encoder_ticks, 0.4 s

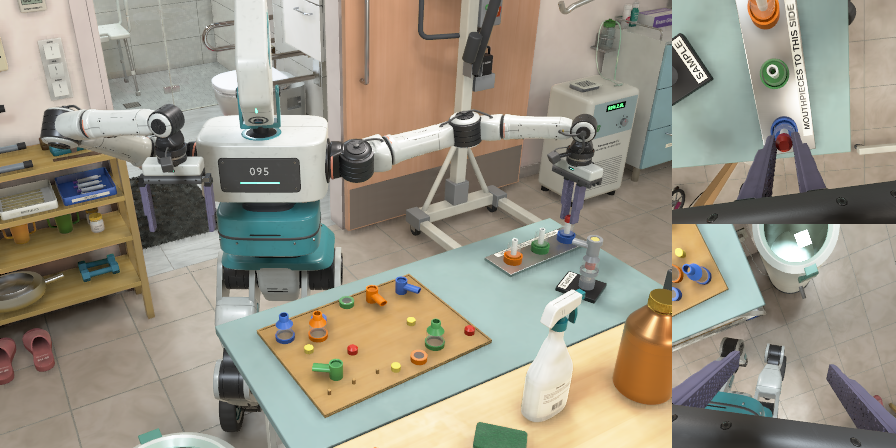R joints 133 44 -96 116 -51 98 -107, 320 -160 226, 0 0 -100, 1 -100 0, 128. L joints 69 114 -72 40 -84 96 -129, 19 822 85, 0 0 -100, -83 -55 0, 23. Torso joints 243. Base. Camera 1713 281 1030, -87 -5 -50, -5 100 -2
3567,2544,961,3371,1470,3162,836,128,2838,3350,1226,2509,1095,3135,581,23,243,0,0,2048

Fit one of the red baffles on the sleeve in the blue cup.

3567,2543,961,3371,1470,3162,836,128,2844,3351,1216,2513,1097,3131,582,34,243,0,0,2048
